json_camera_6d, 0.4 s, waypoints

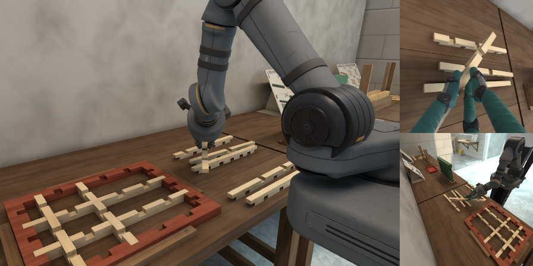R 16 33 889, 0 39 92, 0 -92 39, 21. Base. Camera 397, 1 -95 -31
{"arm": {"position": [0.016, 0.033, 0.889], "rotation": [-1.000, -0.003, -0.004, 0.002, -0.922, 0.387], "gripper": 0.021}, "base": [0.000, 0.000, 0.000]}

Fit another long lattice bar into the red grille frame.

{"arm": {"position": [-0.094, 0.034, 0.883], "rotation": [-0.835, 0.155, -0.528, -0.349, -0.891, 0.290], "gripper": 0.009}, "base": [0.000, 0.000, 0.000]}
